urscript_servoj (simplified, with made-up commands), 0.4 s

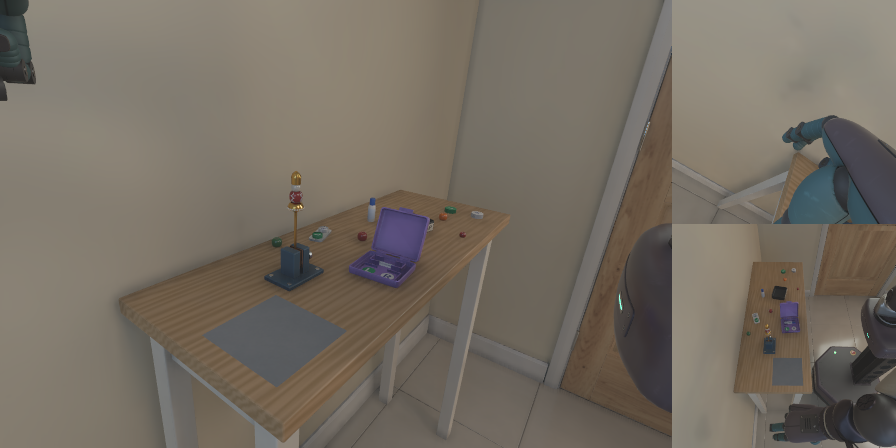R joints -80 41 -42 70 -2 52 53, 477 464 276, 0 0 -100, 100 0 0, 96, tips 15 -12 123, 24 105 124, 6 106 125, -10 39 70, -21 39 61. Torso joints 716. Base. Camera 189 494 322, 56 -75 -35, -79 -61 5
servoj([-1.3972, 0.7169, -0.7372, 1.2243, -0.0422, 0.9091, 0.9189])
rq_move(0)
set_thumb([0.015, -0.012, 0.123])
set_index([0.024, 0.105, 0.124])
set_middle([0.006, 0.106, 0.125])
set_ring([-0.010, 0.039, 0.070])
set_little([-0.021, 0.039, 0.061])
set_torso([0.716])
set_base([0.000, 0.000, 0.0000])

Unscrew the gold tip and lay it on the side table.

servoj([-1.3800, 0.6433, -0.7682, 1.3624, -0.0646, 0.8398, 0.9022])
rq_move(78)
set_thumb([0.015, 0.008, 0.124])
set_index([0.024, 0.084, 0.126])
set_middle([0.006, 0.086, 0.125])
set_ring([-0.010, 0.041, 0.066])
set_little([-0.021, 0.039, 0.059])
